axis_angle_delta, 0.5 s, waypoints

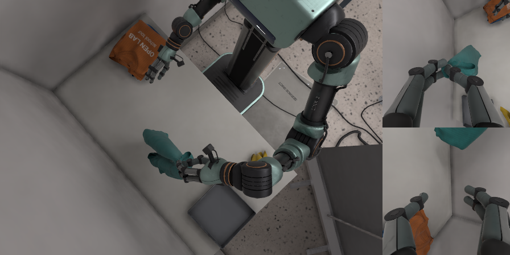R 408 -171 193, 85 19 -49, 50 0 87, 70, tips 0 -45 145, 12 43 146, -12 43 146. L 550 186 527, 48 -58 -66, -81 0 -59, 0, tips 0 4 145, 12 -7 148, -12 -7 145. Base. Camera 518 178 1322, -7 -8 -99, -74 67 0

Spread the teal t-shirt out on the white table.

right position: 0.0 -0.1 0.0; gripper: 7.1; thumb: 0.0 -0.1 0.0; index: 0.0 0.0 0.0; middle: 0.0 0.0 0.0
left position: 0.0 0.1 0.1; thumb: 0.0 -2.8 -1.9; index: 0.0 2.6 -1.4; middle: 0.0 1.9 -0.9
base: 0.0 0.0 0.0
